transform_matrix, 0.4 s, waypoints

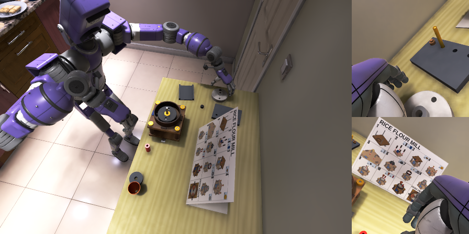R 458 -215 1162, 1 0 -100, 98 17 1, 14, tips 15 33 125, 21 61 125, 4 61 125, -13 61 122. L 674 362 922, -1 -5 -100, -99 12 0, 96, tips 15 17 120, 21 -111 121, 4 -112 123, -12 -112 119. Base. Camera 816 -452 1786, -27 48 -83, 86 50 1
right matrix: -0.175 0.985 0.006 0.458 0.985 0.175 0.003 -0.215 0.002 0.007 -1.000 1.162; gripper: 0.014; thumb: 0.015 0.033 0.125; index: 0.021 0.061 0.125; middle: 0.004 0.061 0.125; ring: -0.013 0.061 0.122
left matrix: -0.124 -0.992 -0.007 0.674 -0.991 0.125 -0.047 0.362 0.048 0.001 -0.999 0.922; gripper: 0.096; thumb: 0.015 0.017 0.120; index: 0.021 -0.111 0.121; middle: 0.004 -0.112 0.123; ring: -0.012 -0.112 0.119
base: 0.000 0.000 0.000

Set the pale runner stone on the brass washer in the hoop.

right matrix: -0.175 0.985 0.007 0.458 0.985 0.175 0.003 -0.215 0.002 0.007 -1.000 1.162
left matrix: -0.124 -0.992 -0.010 0.675 -0.991 0.125 -0.056 0.353 0.056 0.003 -0.998 0.883; thumb: 0.015 0.018 0.120; index: 0.021 -0.111 0.122; ring: -0.013 -0.112 0.119
